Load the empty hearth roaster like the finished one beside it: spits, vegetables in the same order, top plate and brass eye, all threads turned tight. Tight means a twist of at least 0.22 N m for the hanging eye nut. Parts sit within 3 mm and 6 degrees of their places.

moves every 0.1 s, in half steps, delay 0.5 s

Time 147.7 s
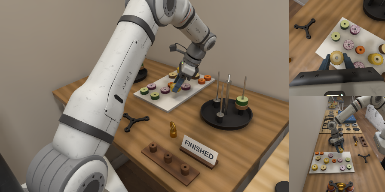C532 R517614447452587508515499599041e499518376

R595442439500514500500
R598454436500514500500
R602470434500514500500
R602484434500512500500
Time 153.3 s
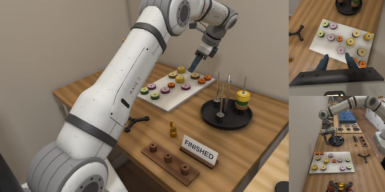C532 R535602460455587519539500592054e506526378

hold
hold
hold
hold
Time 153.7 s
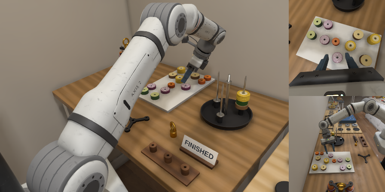C532 R530617466455587520539500592054e505533384

hold
R499518499
R499536499500500500496
R500542500
R500532500
R500518500500500500496
R500508500
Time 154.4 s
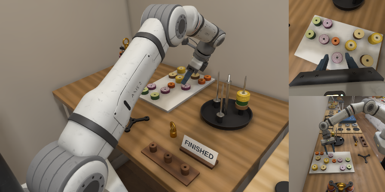C532 R530618466455587520539499592054e505534384

R500504500500500500496
hold
R499500499500500500496
hold
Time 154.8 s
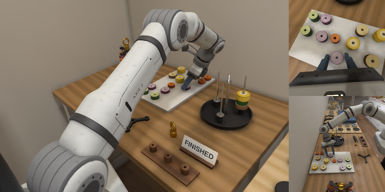C532 R530625466455587520539499592046e506537385

hold
R500498500500500500496
hold
R500500500500500500506
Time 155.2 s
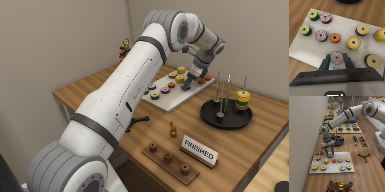C532 R530626466455587520539499592041e506538385

R500496500
R500480500
R501460499
R511438486
R522422468
R537412450
R548408435
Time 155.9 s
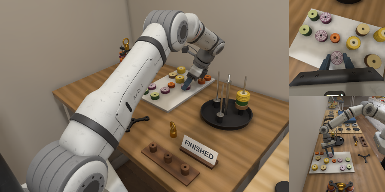C532 R530626466455587520539500592040e506538385

R555408428
R556410427
R559416424
R563424419
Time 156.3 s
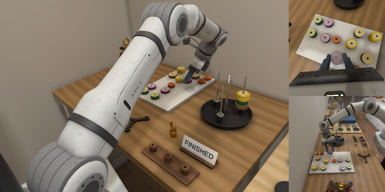C532 R532615464455587520539499592040e506531382

R567436412
R569448408
R572464405
R574478405
